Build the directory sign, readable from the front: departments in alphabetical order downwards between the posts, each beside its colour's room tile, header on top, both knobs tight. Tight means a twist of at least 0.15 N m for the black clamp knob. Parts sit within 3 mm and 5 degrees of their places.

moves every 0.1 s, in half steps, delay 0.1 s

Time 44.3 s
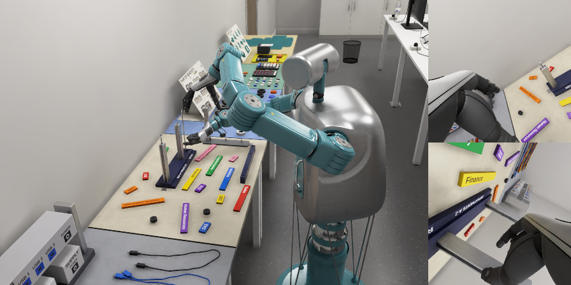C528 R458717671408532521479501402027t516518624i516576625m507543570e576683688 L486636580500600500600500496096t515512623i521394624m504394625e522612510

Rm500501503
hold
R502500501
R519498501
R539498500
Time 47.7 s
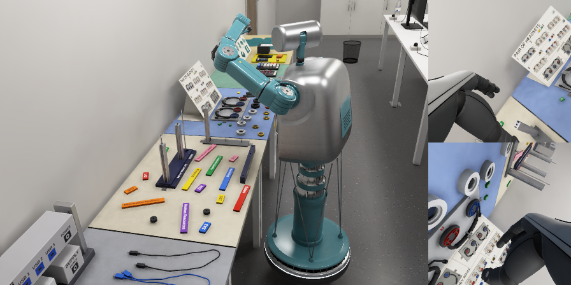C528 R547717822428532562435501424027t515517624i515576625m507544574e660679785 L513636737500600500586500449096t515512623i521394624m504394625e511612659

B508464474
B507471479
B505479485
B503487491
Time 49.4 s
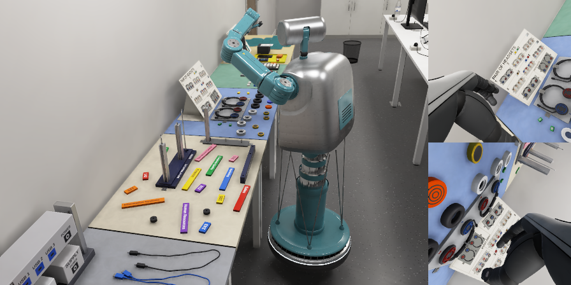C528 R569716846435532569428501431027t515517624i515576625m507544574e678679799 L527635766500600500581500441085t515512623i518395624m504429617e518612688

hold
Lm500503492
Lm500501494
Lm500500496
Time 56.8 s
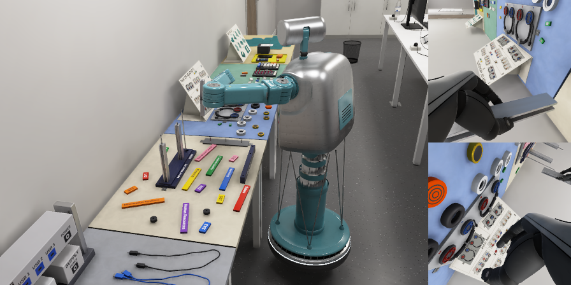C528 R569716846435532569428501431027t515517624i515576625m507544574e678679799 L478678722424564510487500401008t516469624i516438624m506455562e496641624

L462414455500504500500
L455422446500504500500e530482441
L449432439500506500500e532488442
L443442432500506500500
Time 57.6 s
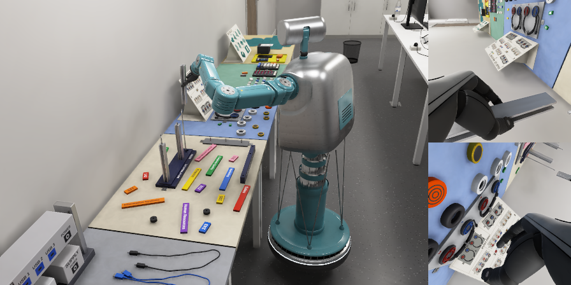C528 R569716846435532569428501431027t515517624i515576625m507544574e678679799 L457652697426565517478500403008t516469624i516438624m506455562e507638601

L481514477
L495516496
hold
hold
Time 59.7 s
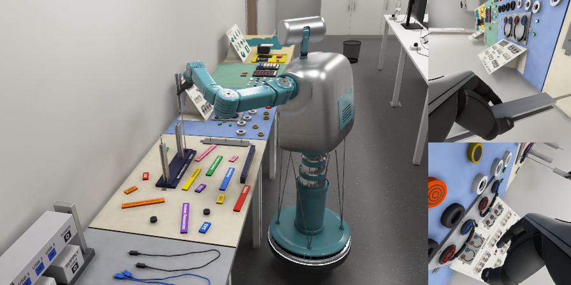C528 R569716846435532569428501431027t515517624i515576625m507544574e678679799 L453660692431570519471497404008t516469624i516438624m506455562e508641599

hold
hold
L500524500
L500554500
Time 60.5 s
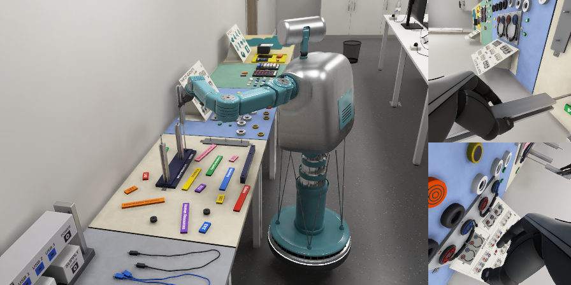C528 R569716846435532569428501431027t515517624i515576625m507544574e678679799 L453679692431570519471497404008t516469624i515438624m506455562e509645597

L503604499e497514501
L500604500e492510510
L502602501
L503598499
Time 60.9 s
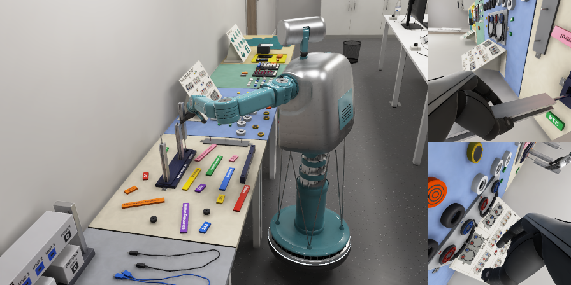C528 R569716846435532569428501431027t515517624i515576625m507544574e678679799 L453702693431570519471497404008t516469624i515438624m506455562e508648598

L503578499
L502554501
L502532501
L500520500
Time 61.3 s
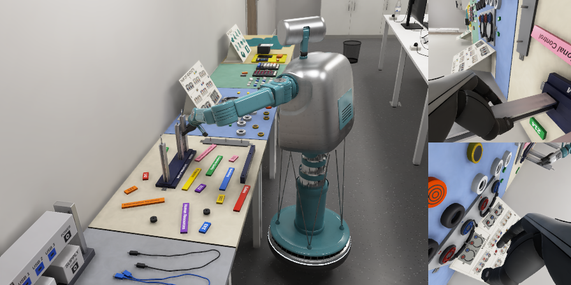C528 R569716846435532569428501431027t515517624i515576625m507544574e678679799 L453717693431570519471497404008t516469624i515438624m506455562e506652601

L501512498
L500508500
hold
L501504498
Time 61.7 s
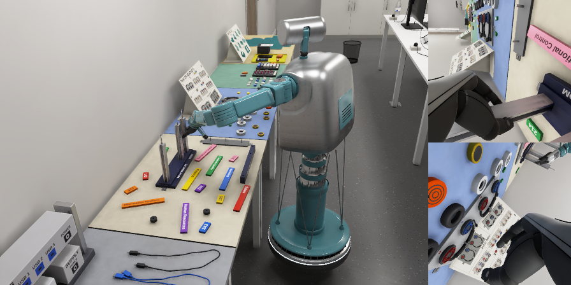C528 R569716846435532569428501431027t515517624i515576625m507544574e678679799 L453719693431570519471498404008t516469624i515438624m506455562e506653602

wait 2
Lt501485495i502514495
L500502500t501500500i500501500
Lt500501500i500499500
L503500499t501501500i500498500
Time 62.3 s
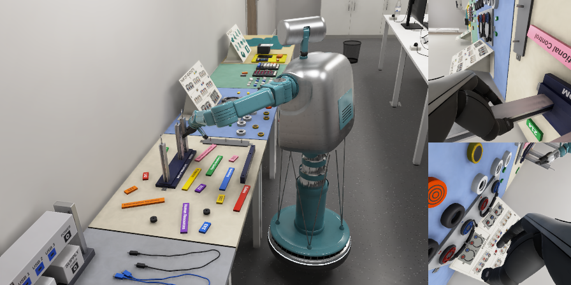C528 R569716846435532569428501431027t515517624i515576625m507544574e678679799 L453719692431570519471498404009t515471624i515438624m506455562e506653602

L512498496t501501500i500498500
L522494494t501502500i500498500
L536490491t500508500i500491500m500501504
L543486489t501509500i501489500m500502507
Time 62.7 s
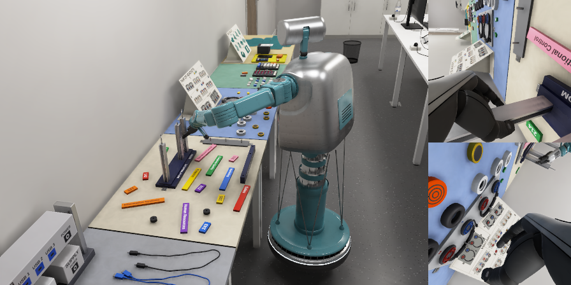C528 R569716846435532569428501431027t515517624i515576625m507544574e678679799 L455719692431570519471497404016t515475624i515433625m506455562e507654601

L536486491i500491500m500502508
L526492493t500503500i500497500m500500506
L515496495m500499505
Lt500499500
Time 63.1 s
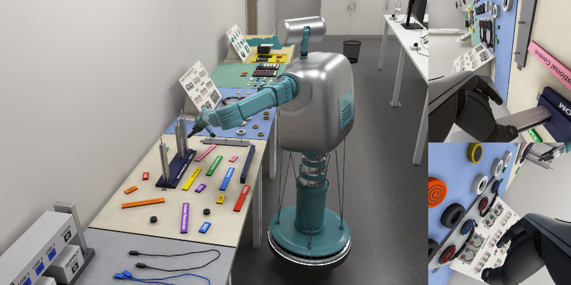C528 R569716846435532569428501431027t515517624i515576625m507544574e678679799 L463717690431570519471497404028t515483624i515423625m506457571e510653596

Lm500500502
hold
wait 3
Lt500503501i500496501m500500504
Lt499512502i502486502m499498521
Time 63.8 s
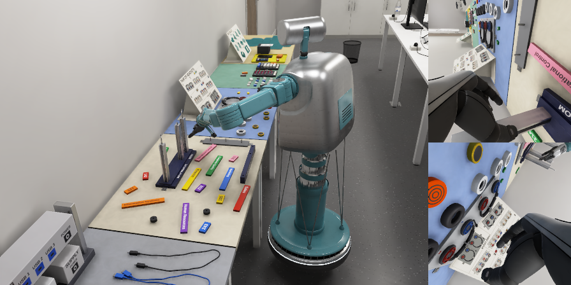C528 R569716846435532569428501431027t515517624i515576625m507544574e678679799 L463716690431570519471497404027t515482624i515424625m506457574e511653596

Lt500522501i504478501m498478542
Lt500525498i505479499m498445544
Lt500518497i504485497m499447528
Lm500461508
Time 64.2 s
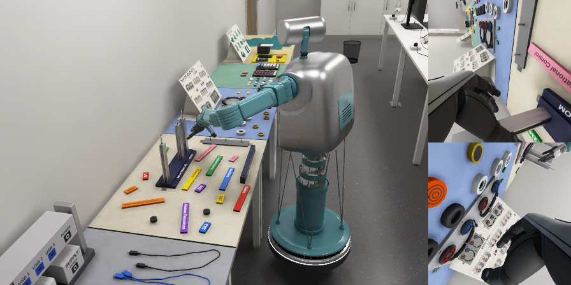C528 R569716846435532569428501431027t515517624i515576625m507544574e678679799 L463716690431570519471497404081t515507625i520400626m504422623e511653596

Lm500482500
hold
L501502498500498500500t500498501i500501500m500503499
L507506492501496492500t500492501i500506500m500511499
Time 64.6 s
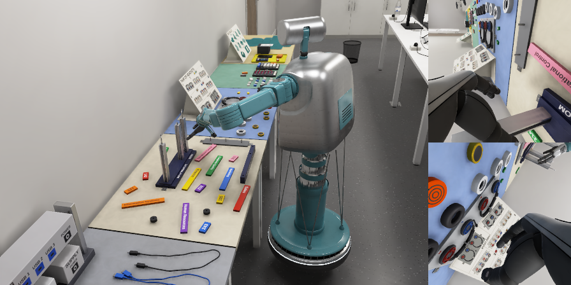C528 R569716846435532569428501431027t515517624i515576625m507544574e678679799 L463716690431570519471497404096t515512623i521398625m504394626e511653596

L516512487503494482500t500489501i500509500m500511500
L523516479504490474500t500487501m500512500
L528518472505486470500i501508499m500512500
L532516468506482468500i501510500m500512500
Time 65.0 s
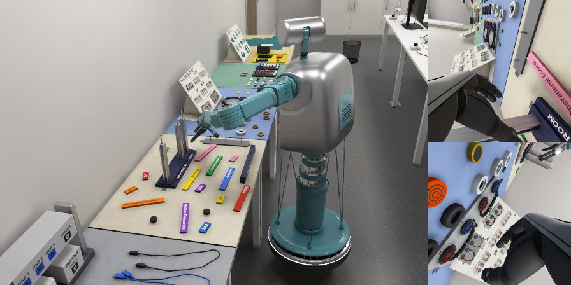C528 R569716846435532569428501431027t515517624i515576625m507544574e678679799 L468719686441579517477503403075t515499626i521408626m504409625e512653594

L533516466506482468500t500497498i500510500m500512500
L532514463507480471500t500492499i500511500m500511500
L533514461507478471500t500490500i500510500m500505500
L534514458505478470500t500489500i500505500m500504500
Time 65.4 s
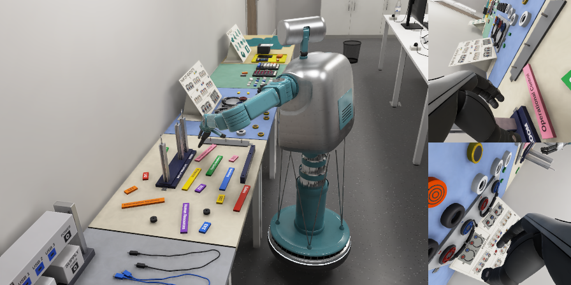C528 R569716846435532569428501431027t515517624i515576625m507544574e678679799 L475723679457589514493512401054t515492624i521422626m504424625e517652589

L534512458507476472500t500498500i500502500m500501500
L533510455506474474500t501489499i500509498m500506499
L532510450506474474500t500497500i500501500m500501500e542494469
L531510448505472476500t500496500i500499500e547496467
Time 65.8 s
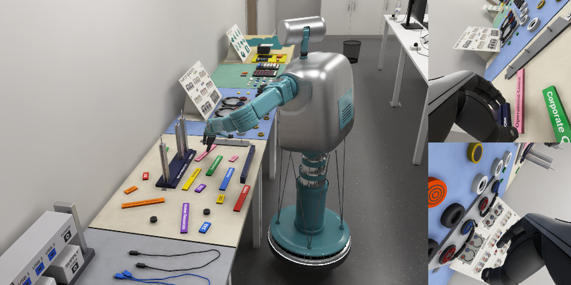C528 R569716846435532569428501431027t515517624i515576625m507544574e678679799 L483726669474596512514516402038t516482624i521430625m504428625e524650583

L532508446504472478500e553496469
L534508442504470480500
L533512438504468480500
L533512433503468482500
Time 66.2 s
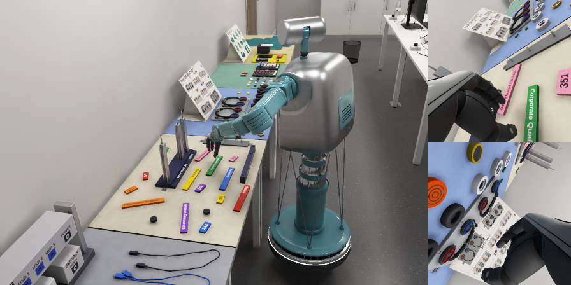C528 R569716846435532569428501431027t515517624i515576625m507544574e678679799 L491728657487598511537515408039t515481624i521426625m504427625e536649576

L535512428502468484500
L537512422501466486500
L536512420500466489500e585488482
L536514413497464490500e588484485
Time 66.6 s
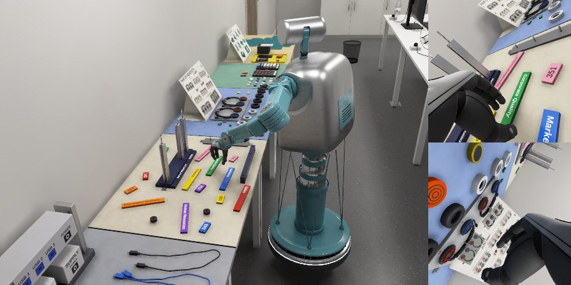C528 R569716846435532569428501431027t515517624i515576625m507544574e678679799 L498730641495599511560512421039t515481624i521426625m504427625e550645571

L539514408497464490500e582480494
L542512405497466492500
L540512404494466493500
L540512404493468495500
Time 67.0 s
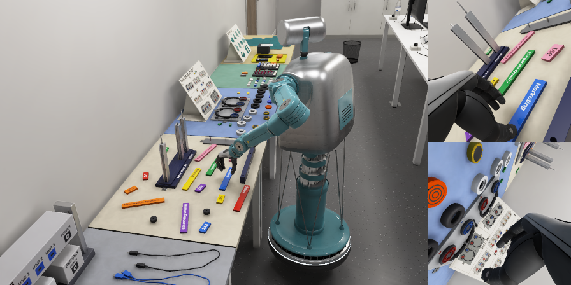C528 R569716846435532569428501431027t515517624i515576625m507544574e678679799 L507733621499600508579506439039t515481624i521426625m504427625e568641570

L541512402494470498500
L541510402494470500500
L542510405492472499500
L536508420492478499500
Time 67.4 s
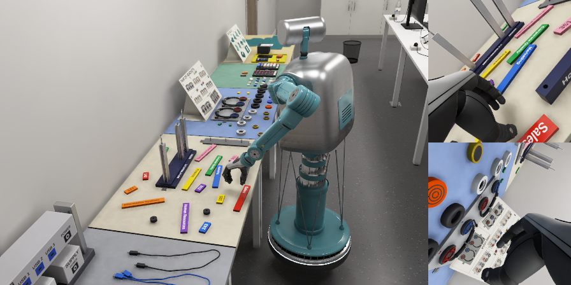C528 R569716846435532569428501431027t515517624i515576625m507544574e678679799 L516735601499600504591503458039t515481624i521426625m504427625e577632572

L527504437494484500500
L514502465497490501500
L507502488
L501500498
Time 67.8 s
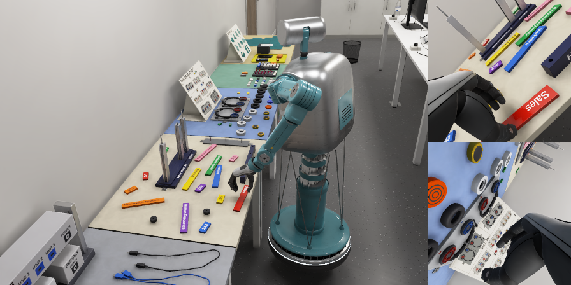C528 R569716846435532569428501431027t515517624i515576625m507544574e678679799 L521736590498600501595502468039t515481624i521426625m504427625e579627573

hold
hold
L500512500
L498522499
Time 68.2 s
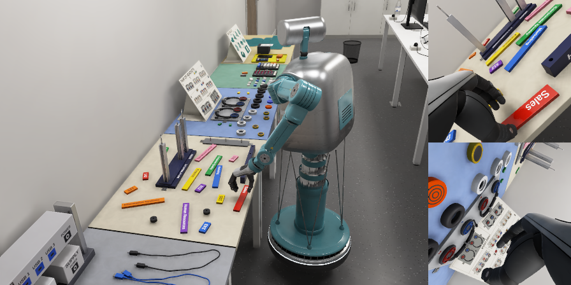C528 R569716846435532569428501431027t515517624i515576625m507544574e678679799 L521736589498600500595502468039t515481624i521426625m504427625e579627573

L497532501
L497538501499502497500
L497536501
L497528501
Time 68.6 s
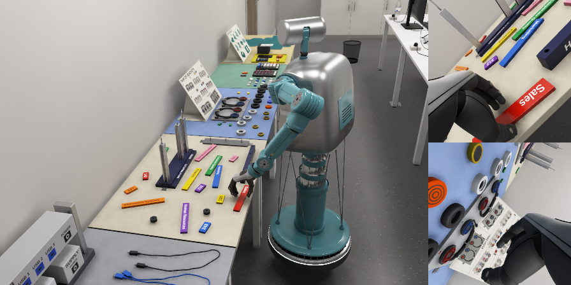C528 R569716846435532569428501431027t515517624i515576625m507544574e678679799 L520744590499600500594501467039t515481624i521426625m504427625e581635572

L500514500
L501504498
hold
hold
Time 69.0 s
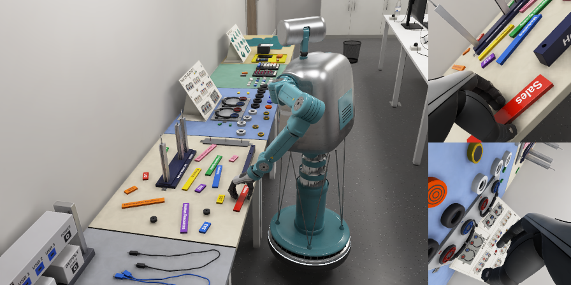C528 R570716846435532569428501431027t515517624i515576625m507544574e678679799 L520746590500600500594500467039t515480624i521426625m504427625e582639571

Lt500495500i500505500m500505500
hold
Li500505500m500505500
Lt500495500i500505500m500505500
Li500505500m500505500
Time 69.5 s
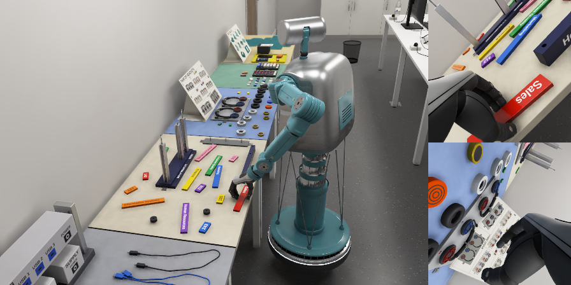C528 R570716846435532569428501431027t515517624i515576625m507544574e678679799 L520746590500600500594500467032t516478624i521431625m504432625e582639571

Lt499495500i500505500m500505500
Lt499494500i500505500m500505500
Lt500499500i500505500m500501500
Lt500496499i500501499
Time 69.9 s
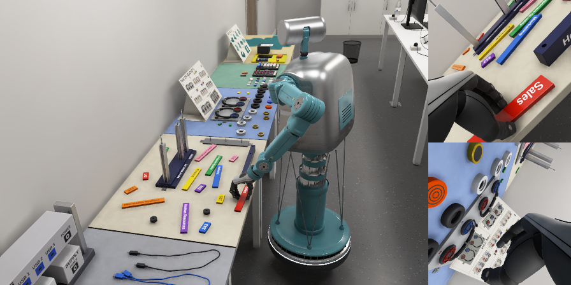C528 R570716846435532569428501431027t515517624i515576625m507544574e678679799 L520746590500600500594500467025t515477625i521436626m504437626e582639571

Lt500489497i500505498m500503498
Lt501481495i499509497m500505498
Lt501477493i499512496m500507497
L498498499t501478494
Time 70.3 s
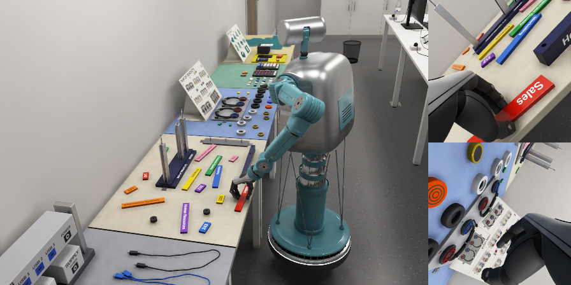C528 R570716846435532569428501431027t515517624i515576625m507544574e678679799 L520746589500600500594500467023t515475624i521438625m504437625e582639571

L498490499t502479494
L500476500
L499466502
L499466502
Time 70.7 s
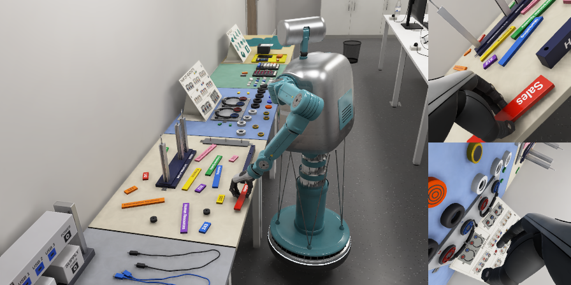C528 R569716846435532569428501431027t515517624i515576625m507544574e678679799 L520743589500600500594500467022t515474624i521438625m504437625e581636572

L500470500
L500480500e476466506
L500492500e482482502
Le494496500
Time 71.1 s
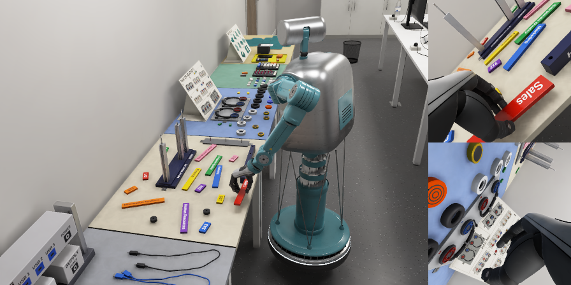C528 R569716846435532569428501431027t515517624i515576625m507544574e678679799 L520737590500600500594500467022t515474624i521438625m504437625e577628573

hold
hold
L496496505496508500500
L491494512490518503500
L486490518484526502500
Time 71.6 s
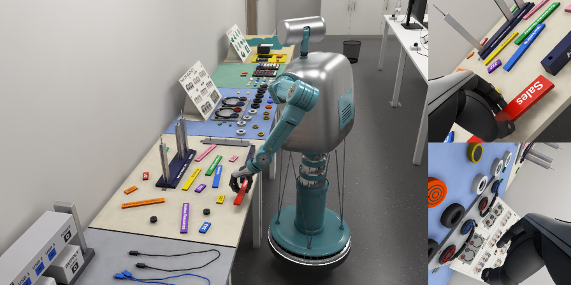C528 R569716846435532569428501431027t515517624i515576625m507544574e678679799 L520737590499600499594500465022t515474624i521438625m504437625e577627573

L484488519481530503500
L483488521480532503500e518518498
L481488521480534503500e503512499
L480488522480534503500e494510498
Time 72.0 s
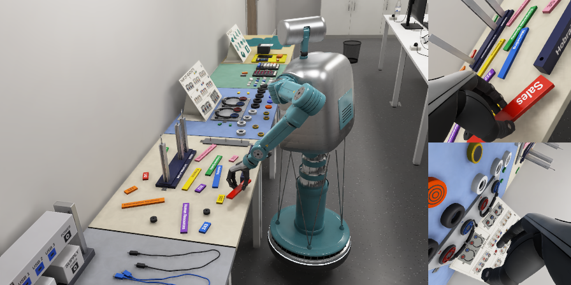C528 R570716846435532569428501431027t515517624i515576625m507544574e678679799 L517735593496599486584496446022t515474624i521438625m504437625e582631573

L483488521481534505500
L481488521481532505500
L479486520479532505500
L479486522479532505500
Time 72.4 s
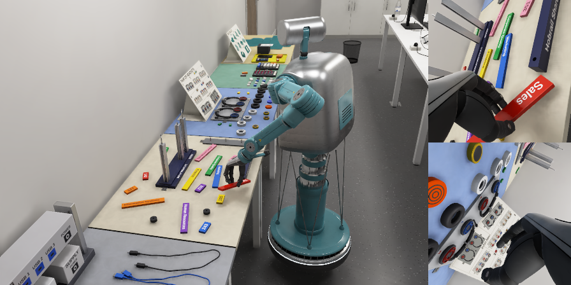C528 R569716846435532569428501431027t515517624i515576625m507544574e678679799 L512732597488596474569489428022t515474624i521438625m504437625e580633572

L479486520481532505500
L479486520481534505500
L479486520479534505500
L477486519479532505500
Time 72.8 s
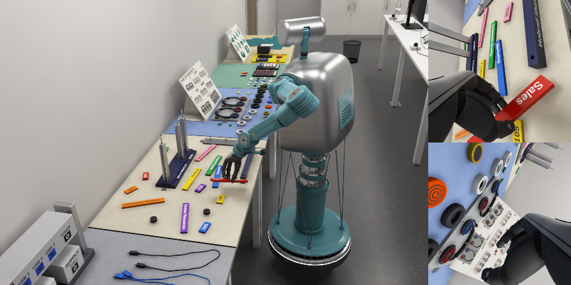C528 R569716846435532569428501431027t515517624i515576625m507544574e678679799 L507729601477590464550479416022t515474624i521438625m504437625e575632572

L476486518481532505500
L477486519480532507500e474498500
L477484519480532507500e476500501
L475482520480532507500
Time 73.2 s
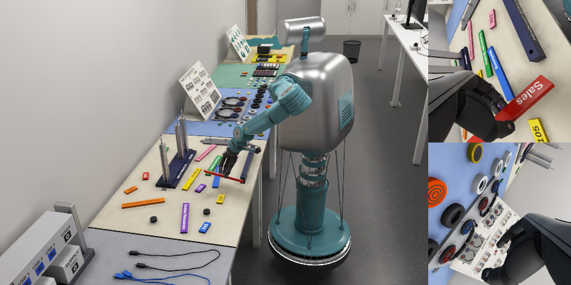C528 R569716846435532569428501431027t515517624i515576625m507544574e678679799 L502726605464583457530467410022t515474624i521438625m504437625e569630572

L473484519480532507500
L473484519479532509500
L472482521479532509500
L472482521479532509500
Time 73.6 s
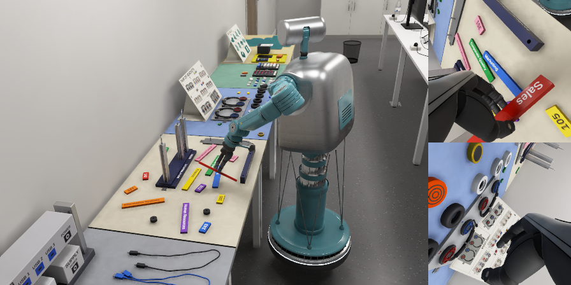C528 R569716846435532569428501431027t515517624i515576625m507544574e678679799 L495722609449574456511455411022t515474624i521438625m504437625e562629572

L472482521479532509500
L472482521479532509500e473500504
L470480521479532511500
L468480522479532511500
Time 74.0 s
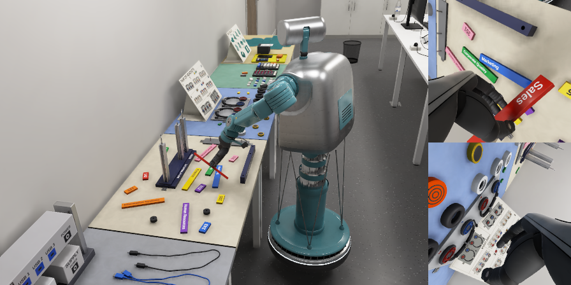C528 R569716846435532569428501431027t515517624i515576625m507544574e678679799 L489717613434563459494442419022t515474624i521438625m504437625e556628573

L467480524479530511500
L469478524480530512500
L469478524480530513500
L466478525480530513500
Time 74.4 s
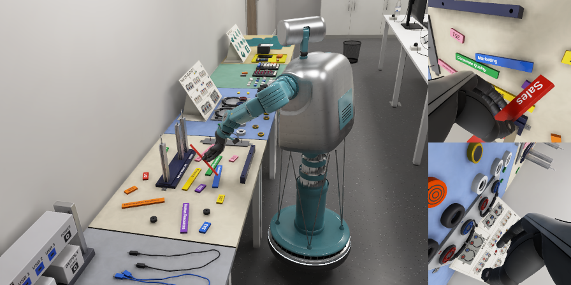C528 R569716846435532569428501431027t515517624i515576625m507544574e678679799 L482713619421552467482429432022t515474624i521438625m504437625e550628575

L464478527480530513500t501480495
L464476527479530515500e479508505
L466474527479530515500e479510505
L465472529479530515500e478510506
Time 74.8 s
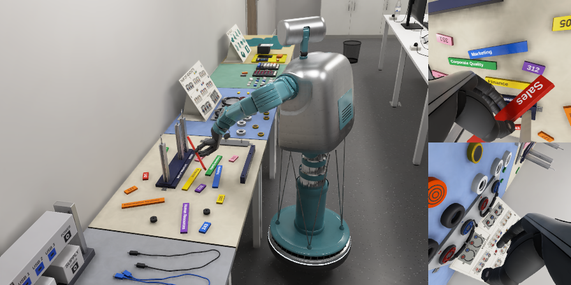C528 R569716846435532569428501431027t515517624i515576625m507544574e678679799 L474707625410539479476418449022t515474624i521438625m504437625e544629576

L465474529479528515500
L462474530478528517500
L462472532480528518500
L462470532479526520500
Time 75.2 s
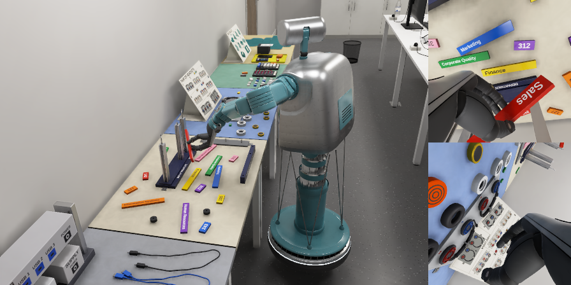C528 R569716846435532569428501431027t515517624i515576625m507544574e678679799 L466701632404526494477408468022t515474624i521438625m504437625e539630577

L463470533479526520500
L461470534479526520500
L460468536479526522500
L460466536479524522500
